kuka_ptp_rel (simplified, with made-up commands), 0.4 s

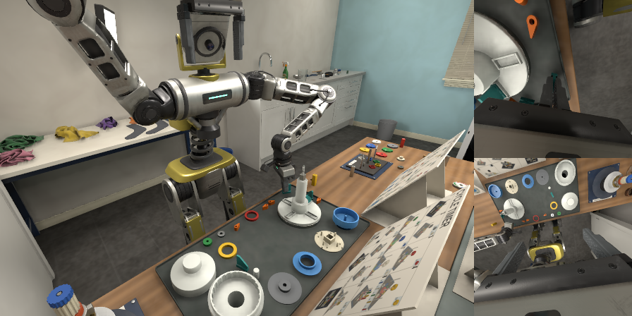R joints 160 31 -115 92 -32 106 -124, 310 -142 560, 0 0 -100, 0 -100 0, 110. L joints 75 53 -124 135 -135 73 -24, 246 216 36, 7 12 -99, -88 48 -1, 4. Torso joints 456. Base. Camera 728 -448 578, -69 58 -44, 66 75 -3

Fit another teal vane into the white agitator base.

R: PTP_REL {A1 -0.10, A2 0.03, A3 -0.05, A4 -0.10, A5 -0.08, A6 0.03, A7 -0.12}
L: PTP_REL {A1 5.40, A2 -4.59, A3 8.64, A4 5.48, A5 13.00, A6 8.54, A7 7.84}
L: GRIP(0.0)
